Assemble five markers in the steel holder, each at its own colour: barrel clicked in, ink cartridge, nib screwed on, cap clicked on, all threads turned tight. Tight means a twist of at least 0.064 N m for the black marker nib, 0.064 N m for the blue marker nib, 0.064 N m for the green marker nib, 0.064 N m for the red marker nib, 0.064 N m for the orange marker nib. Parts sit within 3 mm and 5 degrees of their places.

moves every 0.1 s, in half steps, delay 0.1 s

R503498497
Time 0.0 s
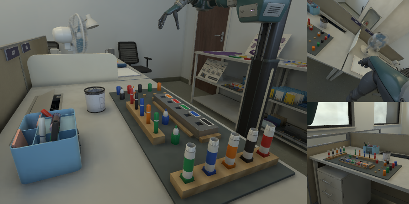C521 R528494567500600501403500476096t515488623i521606624m504606625r487607622l472604602e597448642

B501503501
B503509502
B505519504
B508530507
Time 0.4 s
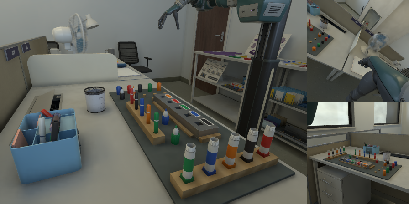C521 R528494565500600500403500476096t515488623i521606624m504606625r487607622l472604602e596448640

B510540510
B512547512
B514554513
R501500501 B516559514
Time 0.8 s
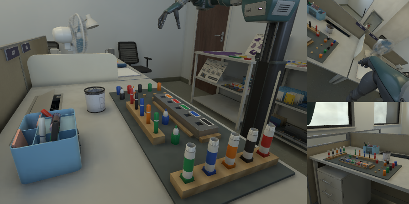C521 R527494543500600501404500473096t515488623i521606624m504606625r487607622l472604602e592448623

B517564515
B517567516
B517569517
B518569517
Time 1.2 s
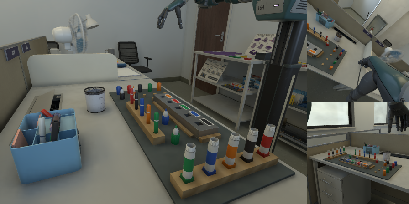C521 R525494510500600501405500469096t515488623i521606624m504606625r487607622l472604602e588448593

B518568516
R503500500 B517565515
B515561515
B514555514
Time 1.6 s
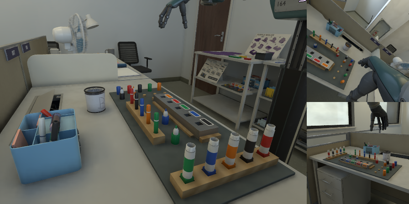C521 R526494475500600501406500465096t515488623i521606624m504606625r487607622l472604602e585448561

B513548512
B511540510
B509532508
B506523505
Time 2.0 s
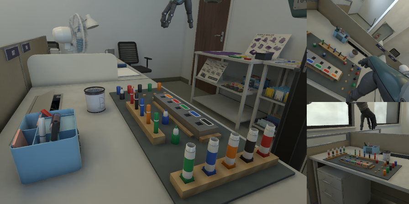C521 R528494450500600501408500461096t515488623i521606624m504606625r487607622l472604602e584448537

B504514503
hold
hold
hold
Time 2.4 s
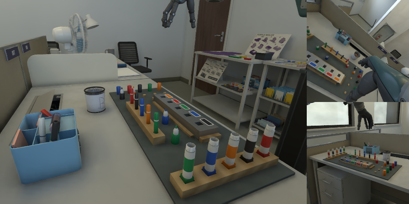C521 R528494444500600501408500461096t515488623i521606624m504606625r487607622l472604602e584448530

hold
hold
hold
hold
